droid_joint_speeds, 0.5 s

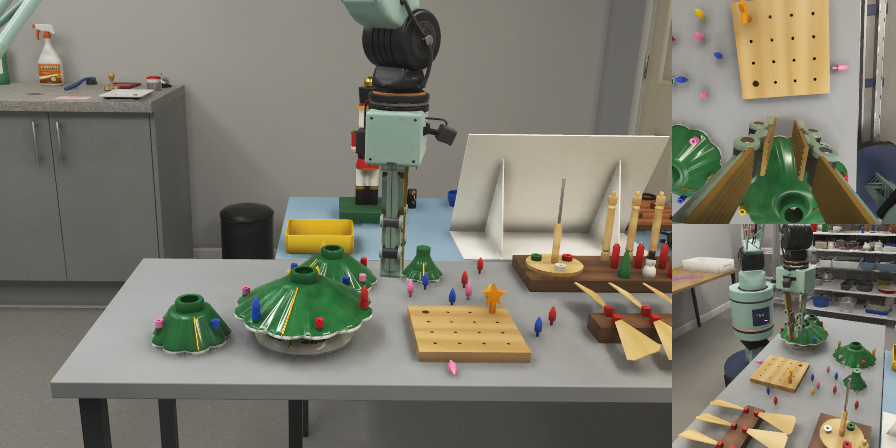R joints 12 34 106 0 40 54, 748 -159 133, 0 0 -100, -91 -41 0, 25. Torso joints 16. Base. Camera -134 -677 513, 78 55 -30, 58 -81 1

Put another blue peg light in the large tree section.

[0.00, 0.33, -0.61, 0.00, 0.28, -1.20, 0.86, 0.000, 0.000, 0.000, 0.000]
